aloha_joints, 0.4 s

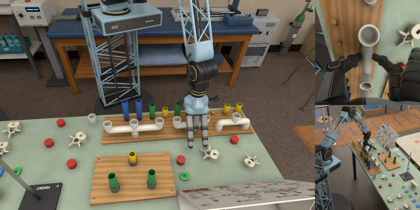R joints -10 53 -6 98 10 29 20, 745 59 782, 1 -1 -100, 92 -39 1, 24, tips 0 -26 175, 30 119 162, 0 21 178, -30 121 160. Torso joints 536. Base. Camera 1156 -356 1421, -63 37 -69, 49 87 2
[-0.169, 0.931, -0.110, 1.709, 0.172, 0.505, 0.351, 0.16, 0.000, -0.026, 0.175, 0.030, 0.119, 0.162, 0.000, 0.021, 0.178, -0.030, 0.121, 0.160, 0.536, 0.000, 0.000, 0.000]

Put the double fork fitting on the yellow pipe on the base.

[-0.169, 0.881, -0.117, 1.723, 0.165, 0.541, 0.350, 0.06, 0.000, -0.011, 0.170, 0.030, 0.109, 0.169, 0.000, -0.002, 0.169, -0.030, 0.109, 0.169, 0.537, 0.000, 0.000, 0.000]
